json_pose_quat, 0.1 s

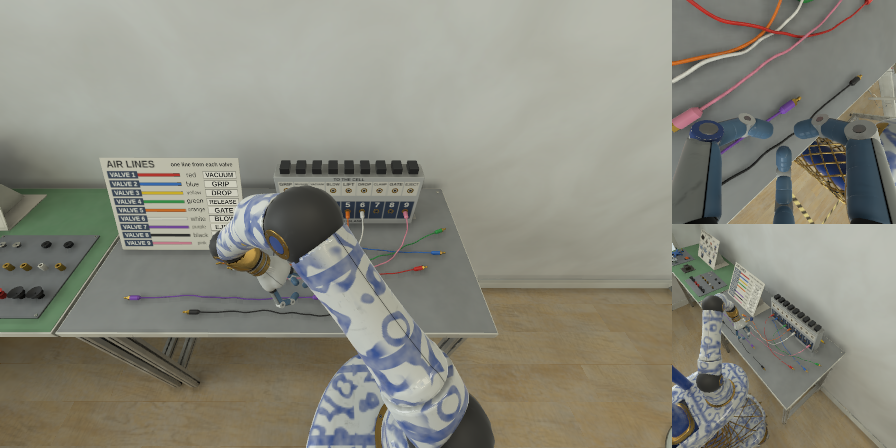R 393 248 913, 5 -55 -84, -83 -48 27, 27, tips 0 -22 133, 18 10 133, -19 11 132. Base. Head 0 48. Camera 19 151 1594, 67 0 -74, 0 -100 0
{"arm": {"position": [0.393, 0.248, 0.913], "rotation": [0.241, 0.847, -0.447, 0.155], "gripper": 0.027, "thumb": [0.000, -0.022, 0.133], "index": [0.018, 0.010, 0.133], "middle": [-0.019, 0.011, 0.132]}, "base": [0.000, 0.000, 0.000], "head": [-0.001, 0.837]}

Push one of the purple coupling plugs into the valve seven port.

{"arm": {"position": [0.394, 0.242, 0.908], "rotation": [0.242, 0.845, -0.451, 0.154], "middle": [-0.019, 0.011, 0.133]}, "head": [-0.002, 0.837]}
